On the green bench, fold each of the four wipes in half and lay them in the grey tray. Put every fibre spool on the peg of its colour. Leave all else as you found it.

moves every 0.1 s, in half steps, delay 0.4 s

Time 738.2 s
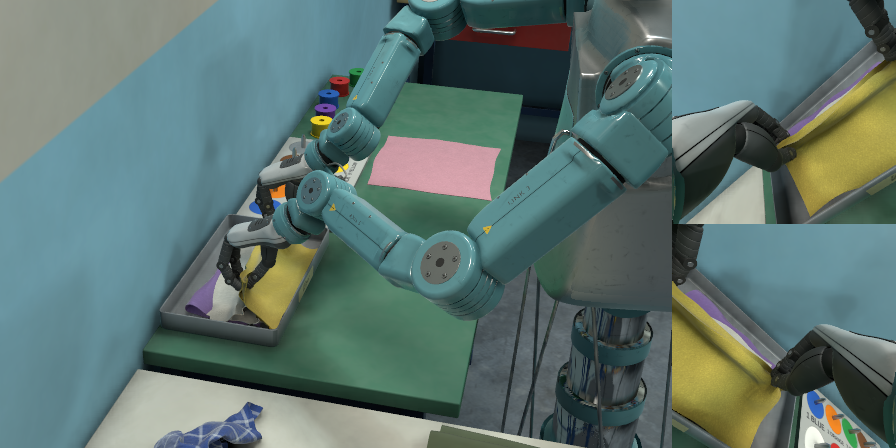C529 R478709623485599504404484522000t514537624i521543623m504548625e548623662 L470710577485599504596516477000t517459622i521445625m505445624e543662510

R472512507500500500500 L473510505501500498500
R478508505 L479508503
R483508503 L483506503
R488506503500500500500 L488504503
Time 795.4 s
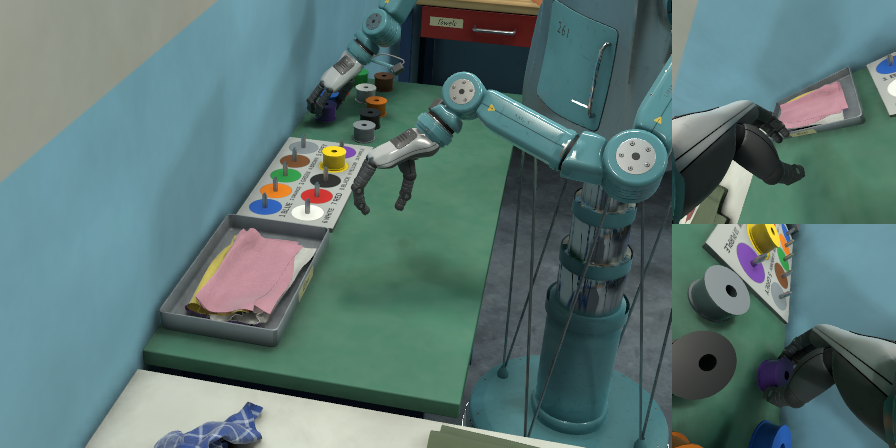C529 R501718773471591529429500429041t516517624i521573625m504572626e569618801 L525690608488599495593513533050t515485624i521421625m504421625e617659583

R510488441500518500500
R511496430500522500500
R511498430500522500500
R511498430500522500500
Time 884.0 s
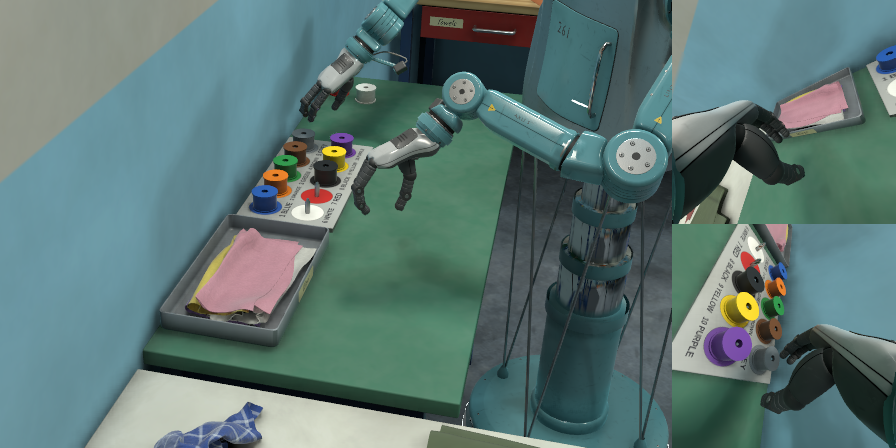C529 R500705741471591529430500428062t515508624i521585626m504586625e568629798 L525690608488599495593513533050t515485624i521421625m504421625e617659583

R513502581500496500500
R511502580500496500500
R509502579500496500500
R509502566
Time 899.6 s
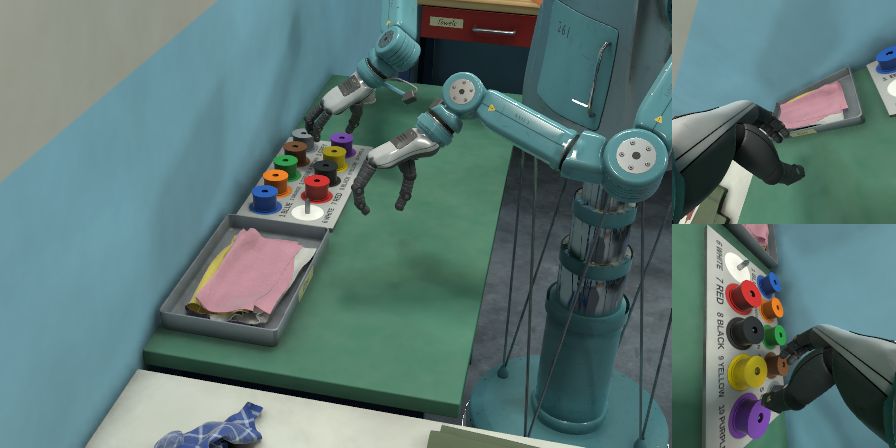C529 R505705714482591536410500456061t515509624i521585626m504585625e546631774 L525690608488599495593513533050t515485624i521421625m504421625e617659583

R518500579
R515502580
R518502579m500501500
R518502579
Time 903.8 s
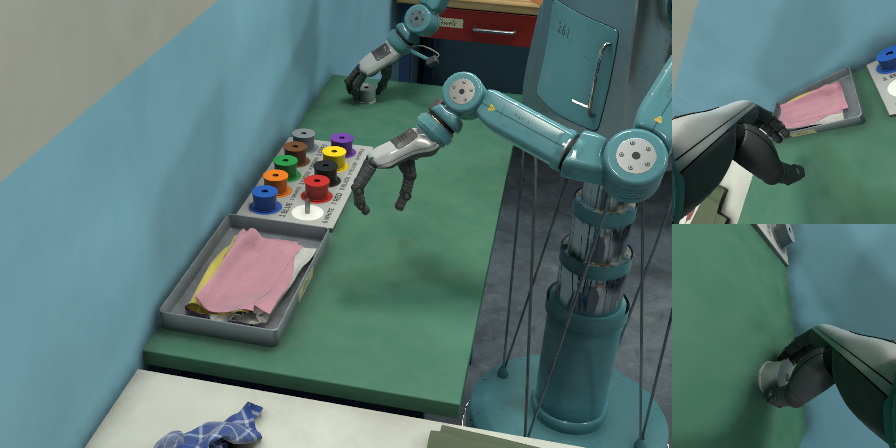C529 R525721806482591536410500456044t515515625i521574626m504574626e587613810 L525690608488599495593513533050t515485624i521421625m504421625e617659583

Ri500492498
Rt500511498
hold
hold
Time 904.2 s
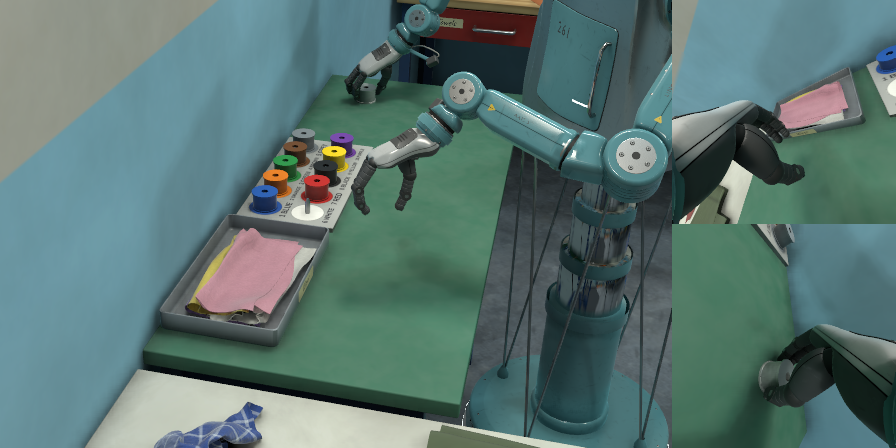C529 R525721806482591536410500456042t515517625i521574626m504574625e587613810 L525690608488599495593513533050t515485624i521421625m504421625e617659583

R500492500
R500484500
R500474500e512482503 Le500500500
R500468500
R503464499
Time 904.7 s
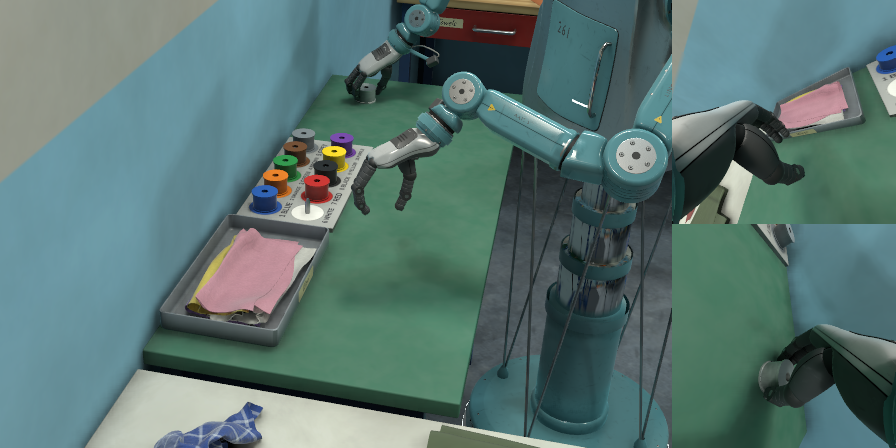C529 R525721806482591536410500456041t515517624i521573625m504574625e587613810 L525690608488599495593513533050t515485624i521421625m504421625e617659583

R501458498
R500460487
R498468472
R491480454
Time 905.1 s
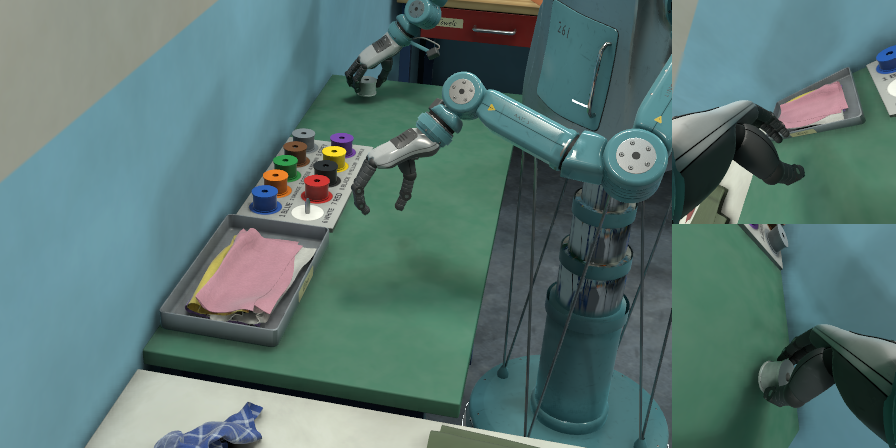C529 R525715805482591536410500456041t515517624i521573625m504574625e590610811 L525690608488599495593513533050t515485624i521421625m504421625e617659583

R485492438
R483496428
R482496425
R483496423
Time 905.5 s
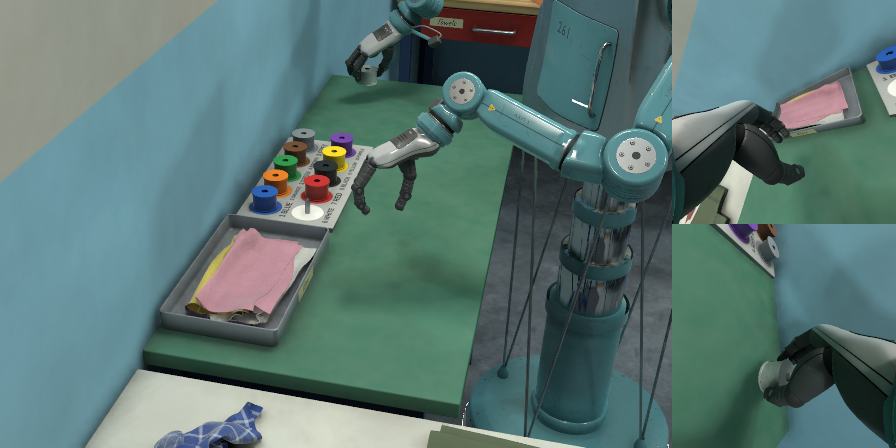C529 R525708802482591536410500456041t515517624i521573625m504574625e593604811 L525690608488599495593513533050t515485624i521421625m504421625e617659583

R483498423
R482496425500498500500
R482496425
R482496425
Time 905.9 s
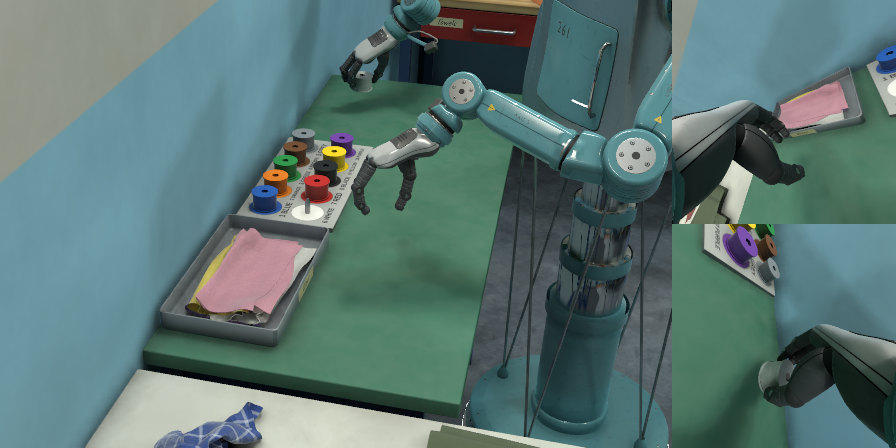C529 R521707786482591536410500456041t515517624i521573625m504574625e587605810 L525690608488599495593513533050t515485624i521421625m504421625e617659583

R480496424
R481496423
R483496423
R482496425
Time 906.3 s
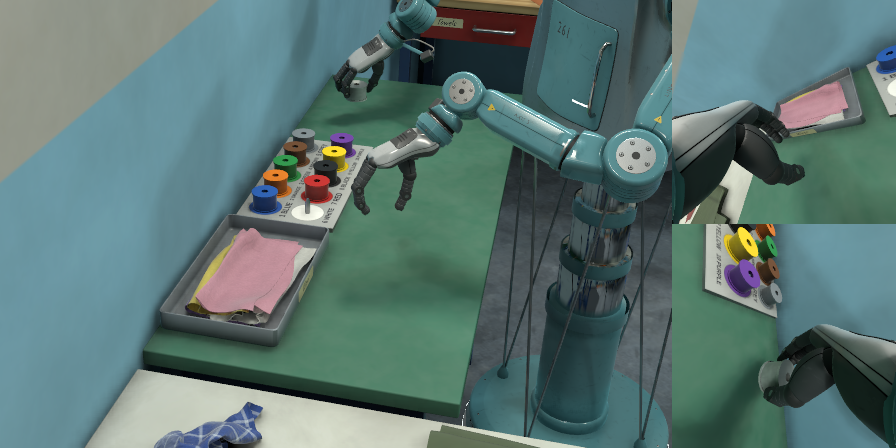C529 R517706770482591536410500455041t515517624i521573625m504574625e580611807 L525690608488599495593513533050t515485624i521421625m504421625e617659583

R484498426500498500500
R483498423
R483498423e452528457
R485500424
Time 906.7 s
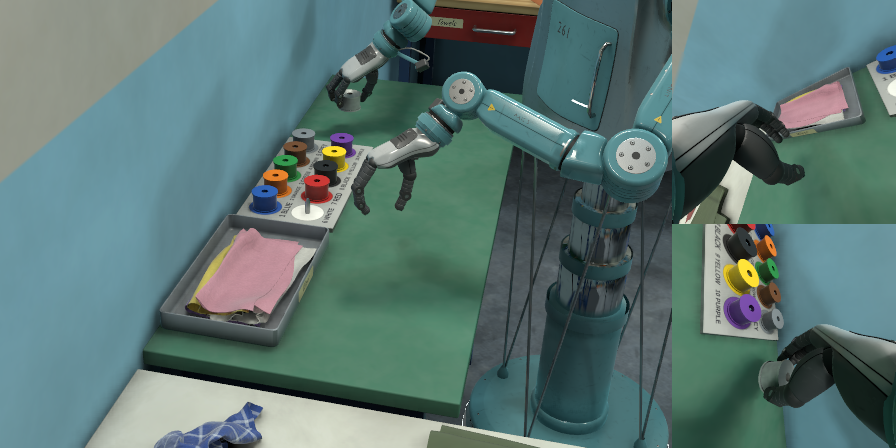C529 R514705754482591536410500455041t515517624i521573625m504574625e571618803 L525690608488599495593513533050t515485624i521421625m504421625e617659583

R484500426
R485502424
R483500423
R485500424
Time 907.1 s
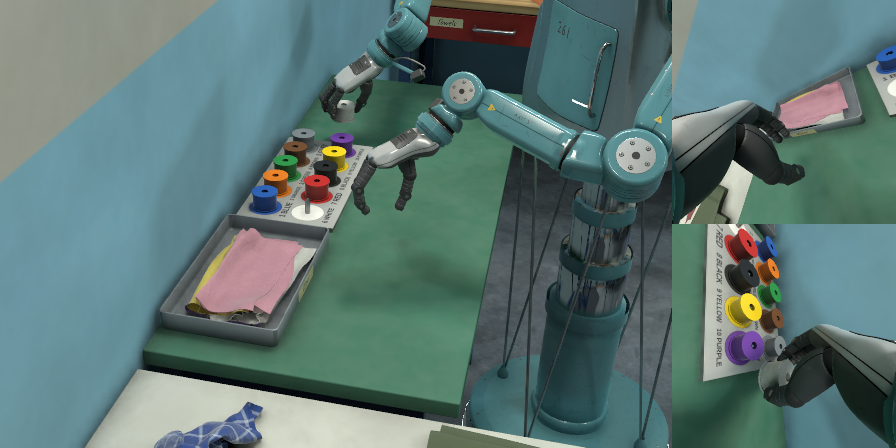C529 R510705738482591536411500455041t515517624i521573625m504574625e562625795 L525690608488599495593513533050t515485624i521421625m504421625e617659583

R485500424
R485500424499498502500e466518435
R485500424
R485500424
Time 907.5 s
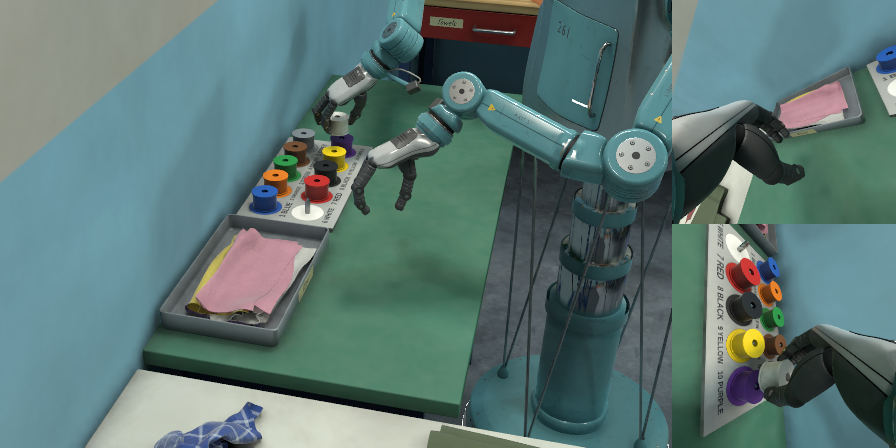C529 R507705722482591536411500455041t515517624i521573625m504574625e552631783 L525690608488599495593513533050t515485624i521421625m504421625e617659583

R485502424
R483500423
R485500424
R485500424e483506428
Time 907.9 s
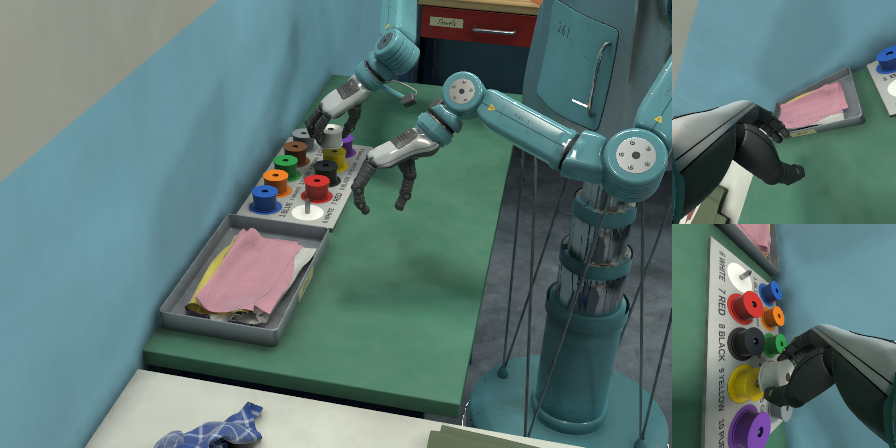C529 R504705707481591536411500454041t515517624i521573625m504574625e545635770 L525690608488599495593513533050t515485624i521421625m504421625e617659583

R485500424500498500500
R484500426
R485500429
R487500434
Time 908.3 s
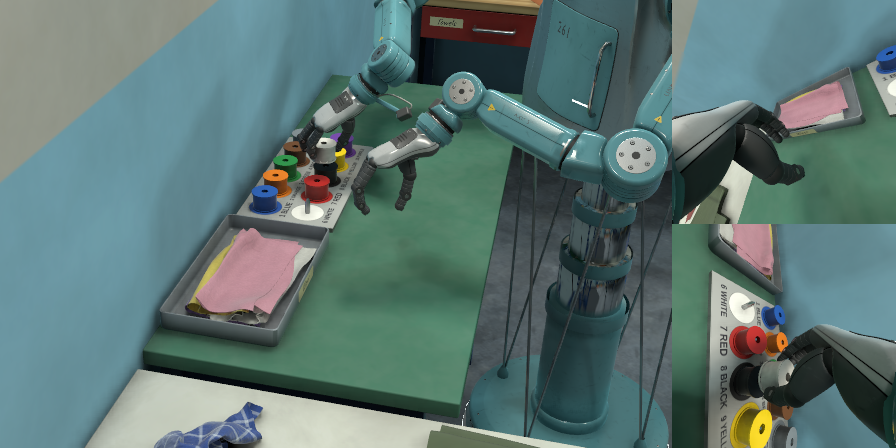C529 R500705689482591536411500454041t515517624i521573625m504574625e541639755 L525690608488599495593513534050t515485624i521421625m504421625e617659583

R489500439
R489504448
R489508457
R489512466
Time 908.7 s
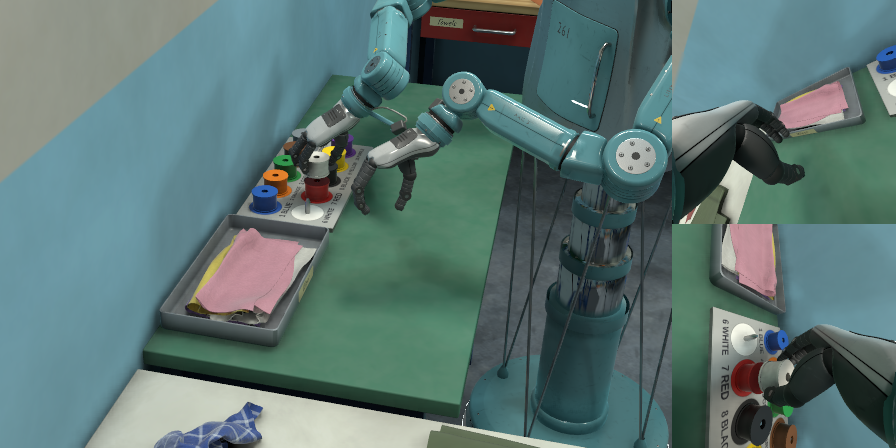C529 R497706674481591536411500454041t515517624i521573625m504574625e539641739 L525690608488599495593513534050t515485624i521421625m504421625e617659583

R491514472
R493512477
R495508482
R497504492
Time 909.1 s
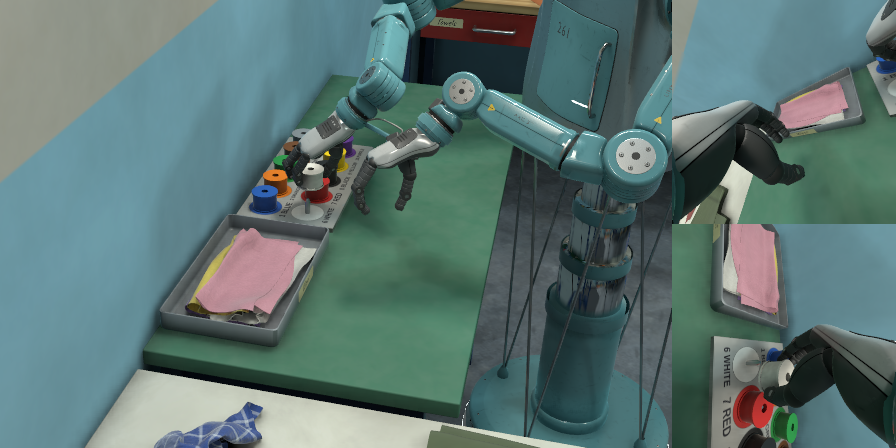C529 R494707663481591536411500454041t515517624i521573625m504574625e541642727 L525690608488599495593513533050t515485624i521421625m504421625e617659583

Rt499511498i499494499
hold
hold
R500502500
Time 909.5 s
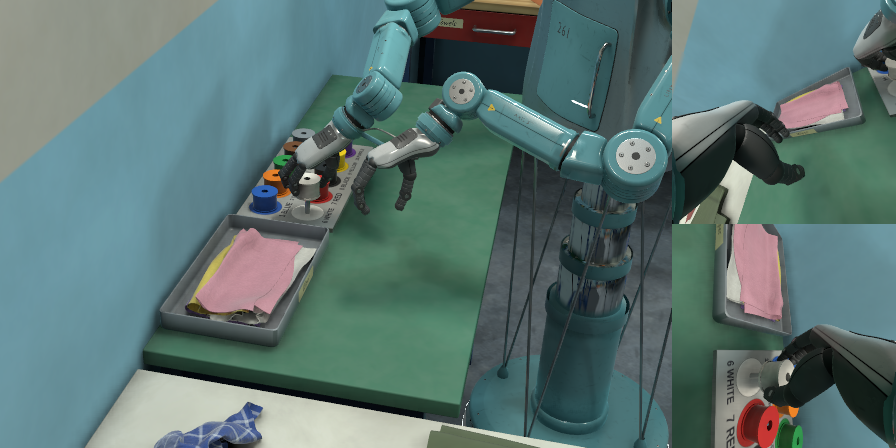C529 R493709659481591536412500453041t515517624i521573625m504574625e542643721 L525690608488599495593513533050t515485624i521421625m504421625e617659583

R503506499
R503508499
R503510499
R500512500
R500512500
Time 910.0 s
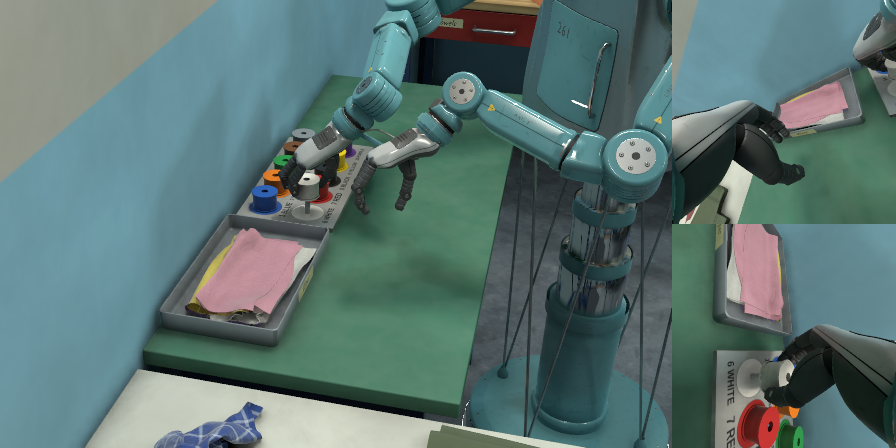C529 R493709659481591536411500453041t515517624i521573625m504574625e542643721 L525690608488599495593513533050t515485624i521421625m504421625e617659583

R500512500
R500512500e503498495
R500512500
R500510500
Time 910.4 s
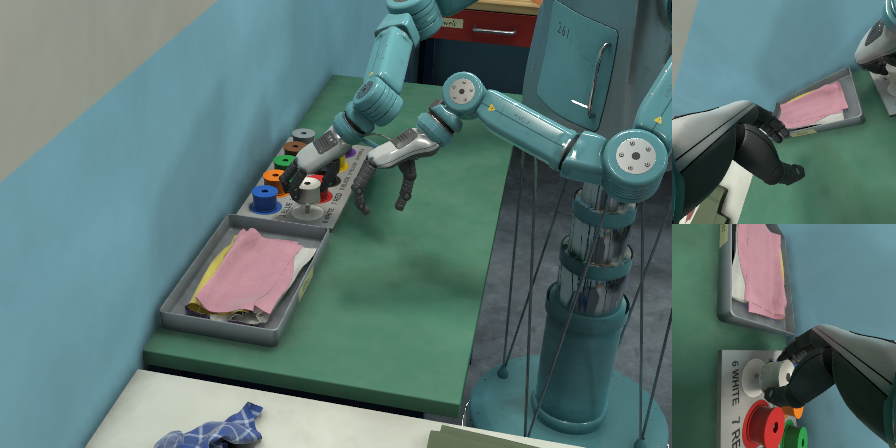C529 R493711659481591536412500453041t515517624i521573625m504574625e543644720 L525690608488599495593513533050t515485624i521421625m504421625e617659583

R502512501
R500510500
R500512500
R500512500
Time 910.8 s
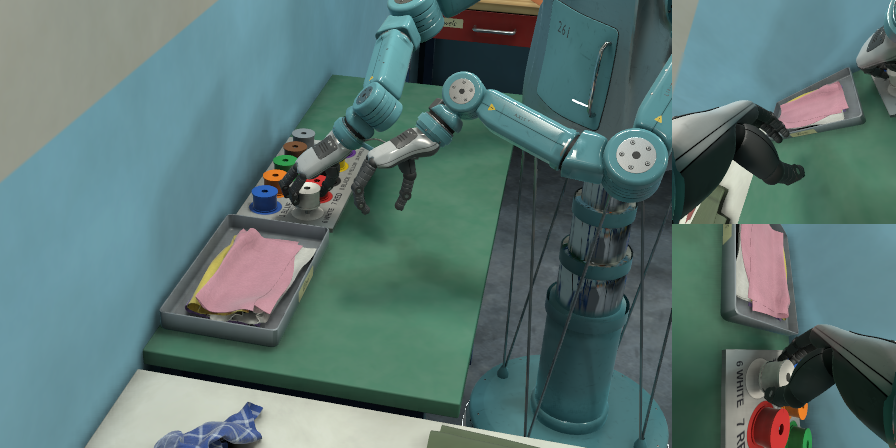C529 R493714659481591536412500453041t515517624i521573625m504574625e544644719 L525690608488599495593513533050t515485624i521421625m504421625e617659583

R500512500
R500510500
R500508500
hold
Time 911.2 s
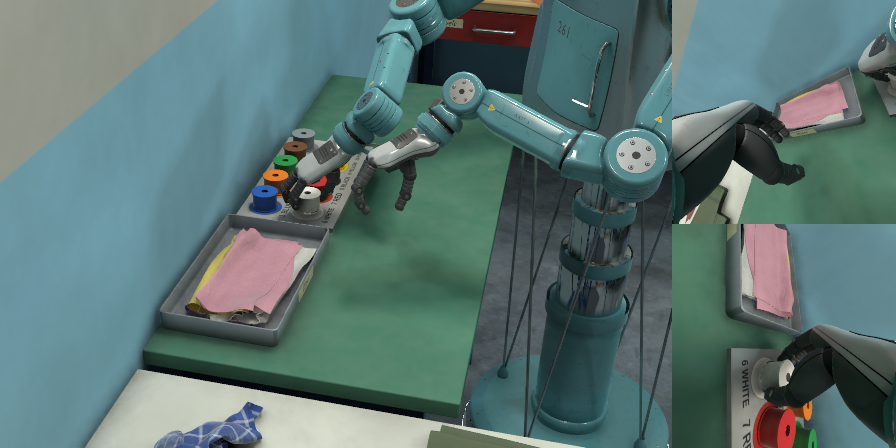C529 R494717659481591536412500453041t515517624i521573625m504574625e545645718 L525690608488599495593513533050t515485624i521421625m504421625e617659583

hold
Rt501511499m501495499
Rt500505500i500497500m501498500
Rt500499500i500501500m499500500
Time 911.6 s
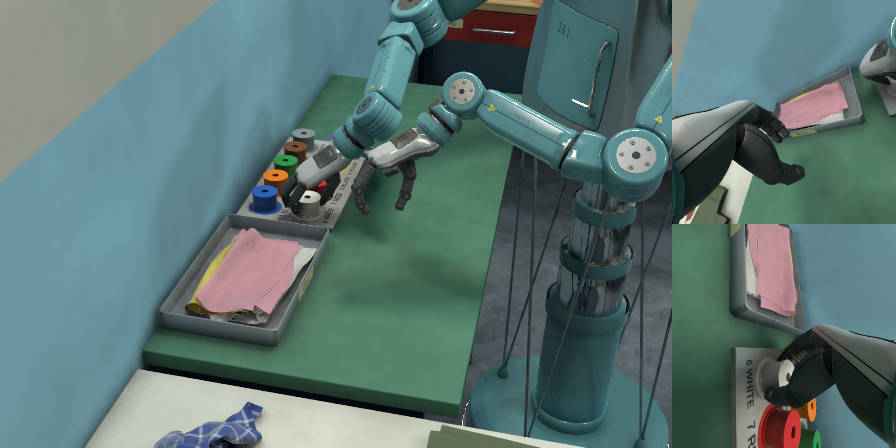C529 R493719659481591536412500453041t514517624i521573625m504574625e546646718 L525690608488599495593513533050t515485624i521421625m504421625e617659583

Rm500501500
Rt500499500i500502500m500502500
Rt500498500i500502500m500502500
Rt500497500i500503500m500503500
Rt500494500i500507500m500507500
Rt501496500
Rt501498500
hold
Ri500501500
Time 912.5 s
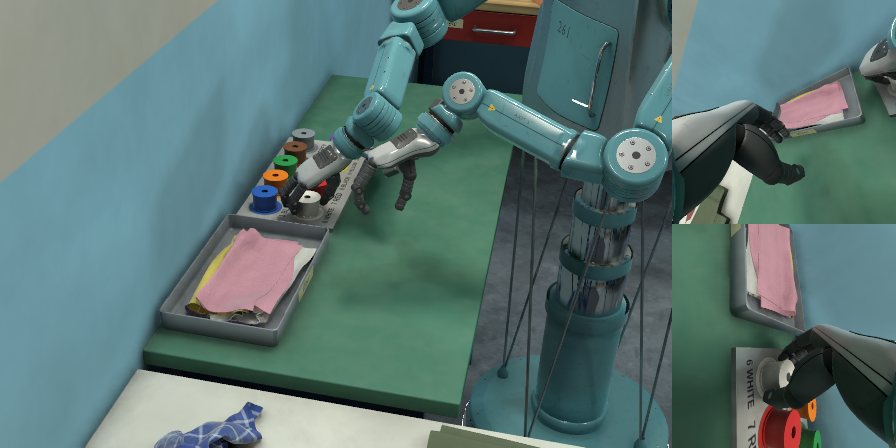C529 R493719659481591536412500453049t514513624i521577625m504578626e546646718 L525690608488599495593513533050t515485624i521421625m504421625e617659583

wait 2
R500498500
R500490500
R500480500i500501500m500501500 Lt501502500i500498500m500498500
R500468500
R500456500t500498500i500502500m500503500 Lt500502500i500498500m500498500
R504448502t500497500i500503500 Lt500506500i500495500m500495500
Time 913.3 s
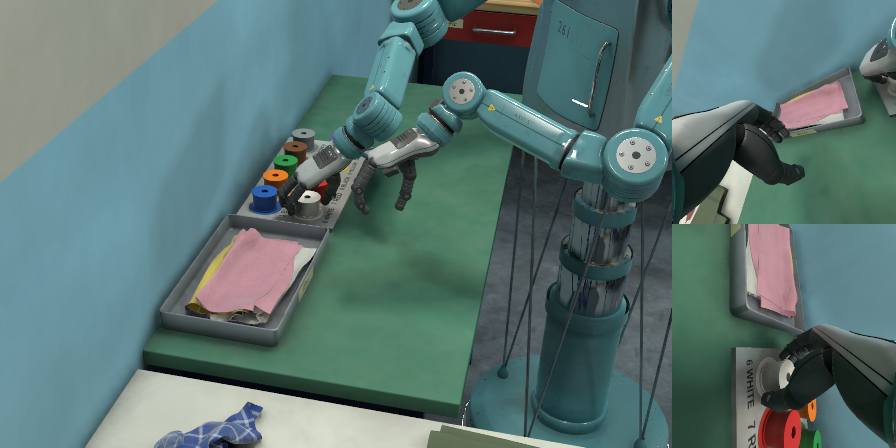C529 R493719659481591536412500453058t515510624i521583625m504583626e545646718 L525690608488599495593513533050t515485624i521421625m504421625e617659583

R509448504498502499500i500502500 Lt500503500i500498500m500498500
R522454510494504499500t500495500i500504500m500504500e483480532 Lt500507500i500494500m500494500
R534460516489508499500t500498500i500502500m500502500 Lt500502500i500498500m500498500
R543468522490510498500t500494500i500506500m501506500 Lt500507500i500493500m500493500
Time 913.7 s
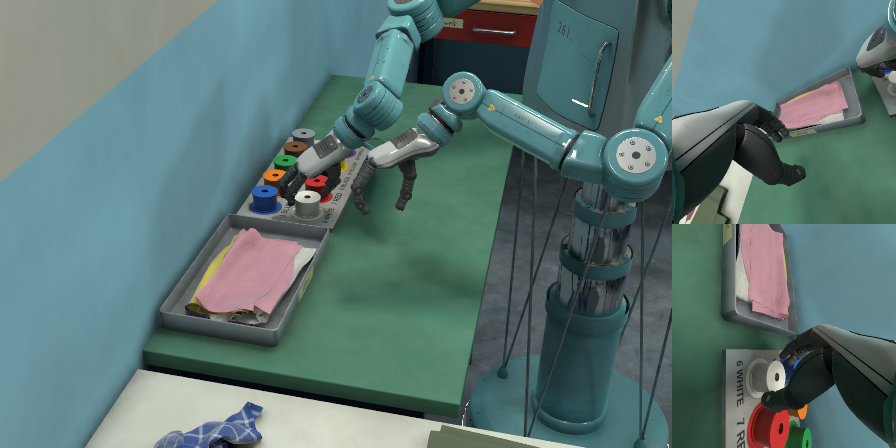C529 R494712659481591536412500453059t515510624i521584625m504584626e543644720 L525690608488599495593513533053t515487624i521419625m504419625e617659583

R547468522488510497500t500498500i500502500m501502500 Lt500502500i500498500m500498500
R549470523488508497500t500493500i500507500m500507500 Lt500507500i500493500m500493500
R549470523487508499500t500497500i500503500m500503500 Lt500503500i500497500m500497500
R549472523489510499500t500493500i500507500m500507500 Lt500507500i500493500m500493500
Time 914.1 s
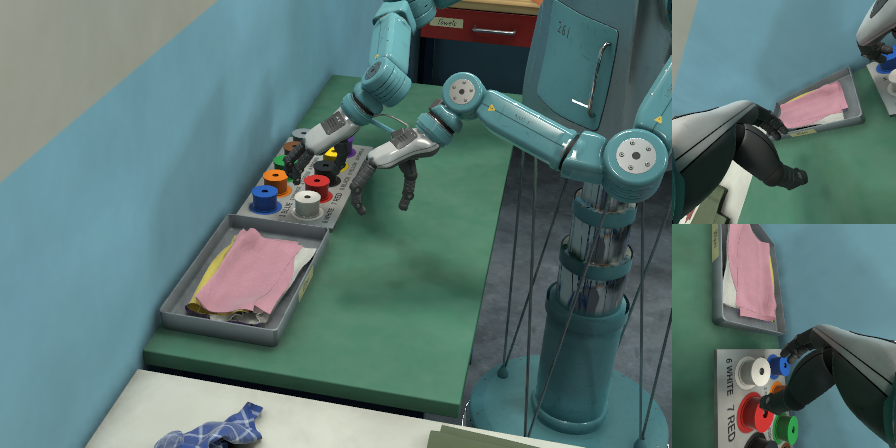C529 R498702660482593532410498456067t515506624i521588625m504588626e540640727 L525690608488599495593513533064t515493624i521414625m504414625e617659583

R549472523490510498500t500497500i500503500m500503500e500498529 Lt500503500i500497500m500497500
R547470522488510497500t500493500i500507500m500507500e498494528 Lt500507500i500493500m500493500
R547470522488510497500t500497500i500503500m500503500 Lt500503500i500497500m500497500
R545474521490508498500t500494499i500505499m500507499 Lt500507499i500493499m500492500
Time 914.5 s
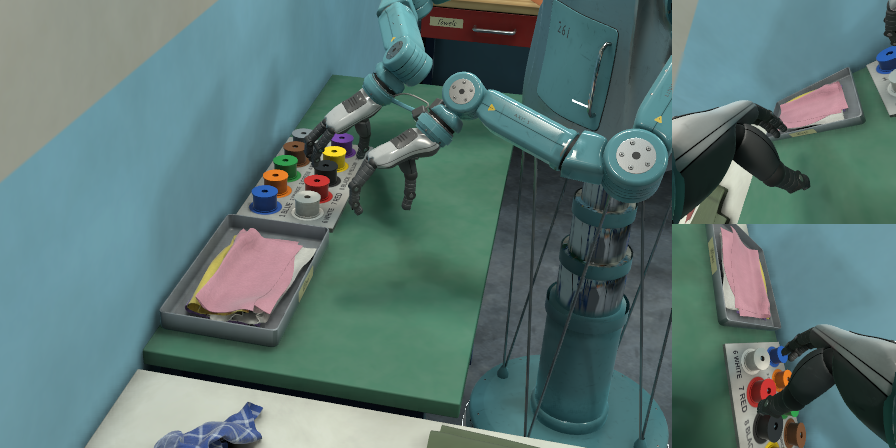C529 R508695665485596524408496462079t515500624i521594625m504594626e539641736 L525690608488599495593513533076t515499625i521407626m504407626e617659583

R540478519492508498500t500497499i500502499m500504499 Lt500503500i500497500m500496500
R530482512492506498500t500496499i500504499m500505500 Lt500506499i500495499m500494500
R520488509m500503500
R511494505498502499500
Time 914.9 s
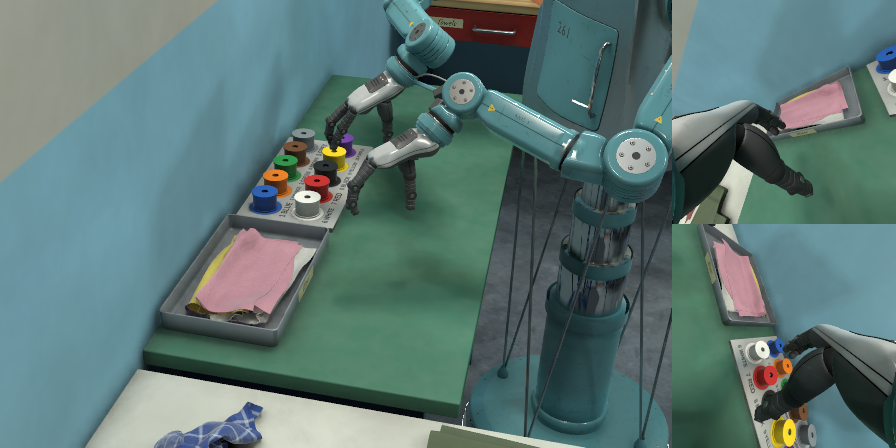C529 R519689670488598517405494469093t515493624i521601626m504600626e539640743 L525690608488599495593513533090t515506625i521400626m504401626e617659583

hold
hold
hold
hold
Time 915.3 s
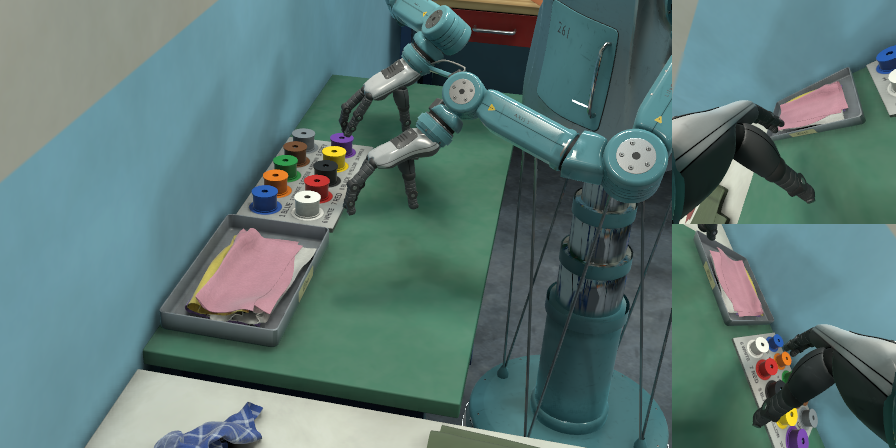C529 R526685673489599512404493474096t515488623i521606624m504606625e540641746 L525690608488599495593513533096t515511623i522395625m504395626e617659583

hold
hold
hold
hold
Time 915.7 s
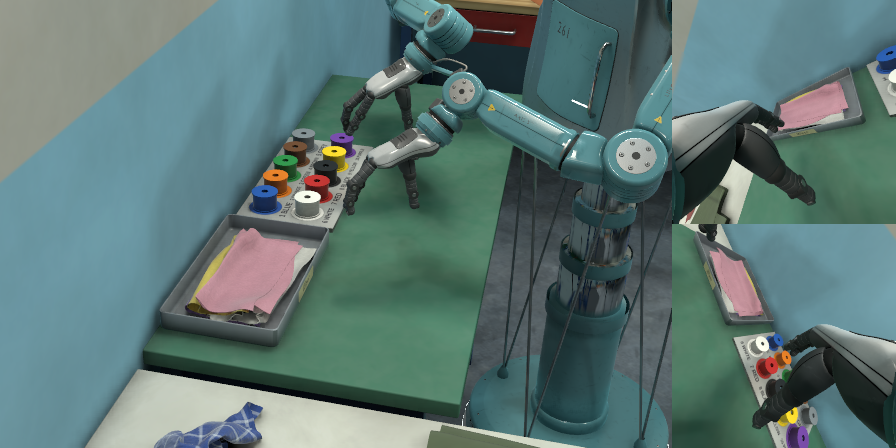C529 R526685673490599511404493474096t515488623i521606624m504606625e540641746 L525690608488599495593513533096t515512623i522396625m504394626e617659583

hold
hold
hold
hold
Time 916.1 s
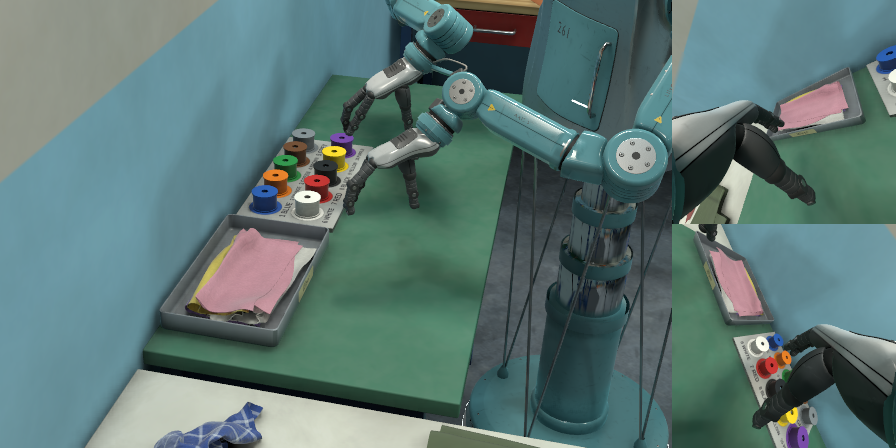C529 R526685673490599511404493474096t515488623i521606624m504606625e540641746 L525690608488599495593513533096t515512623i522396625m504394626e617659583

done
